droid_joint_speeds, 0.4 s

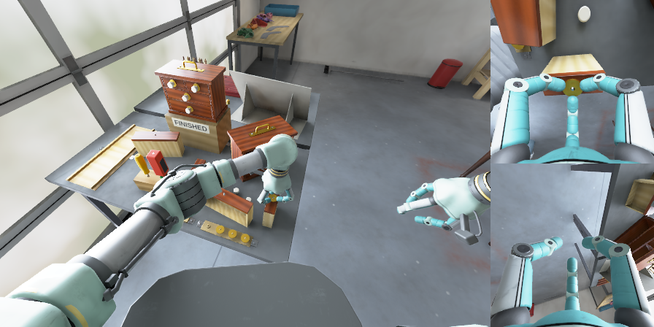R joints 76 101 -84 126 110 -76 14, 335 -461 1049, 28 15 -95, 80 50 31, 37, tips 0 -26 147, 22 13 146, -23 13 147. L joints 63 -11 -76 62 95 -114 -71, 486 -135 907, 0 0 -100, 100 5 0, 25, tips 0 22 133, 18 -10 132, -17 -9 133. Torso joints 475. Base. Head -4 47. Camera 105 -10 1511, 68 -5 -73, -7 -100 0

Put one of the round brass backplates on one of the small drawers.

[0.00, 0.00, 0.00, 0.00, 0.00, 0.00, 0.00, 0.74, 0.000, 0.000, 0.000, 0.000, 0.000, 0.000, 0.000, 0.000, 0.000, -0.02, 0.00, -0.01, -0.02, -0.04, 0.03, -0.03, 0.93, 0.000, 0.000, 0.000, 0.000, 0.000, 0.000, 0.000, 0.000, 0.000, 0.000, 0.000, 0.000, 0.000, 0.00, 0.00]
